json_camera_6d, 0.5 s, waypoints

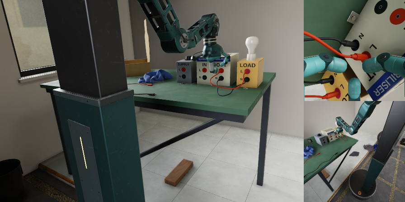R 339 -171 1120, 46 56 69, 38 -82 42, 26, tips 0 -21 137, 19 11 136, -18 11 136. Base. Camera 305, -8 -95 -30
{"arm": {"position": [0.339, -0.171, 1.120], "rotation": [-0.806, -0.065, 0.588, 0.377, -0.823, 0.425], "gripper": 0.026, "thumb": [0.000, -0.021, 0.137], "index": [0.019, 0.011, 0.136], "middle": [-0.018, 0.011, 0.136]}, "base": [0.000, 0.000, 0.000]}

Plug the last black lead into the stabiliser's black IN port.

{"arm": {"position": [0.312, -0.188, 1.138], "rotation": [-0.684, -0.213, 0.698, 0.506, -0.827, 0.243], "gripper": 0.026, "thumb": [0.000, -0.021, 0.137], "index": [0.019, 0.011, 0.136], "middle": [-0.018, 0.010, 0.137]}, "base": [0.000, 0.000, 0.000]}
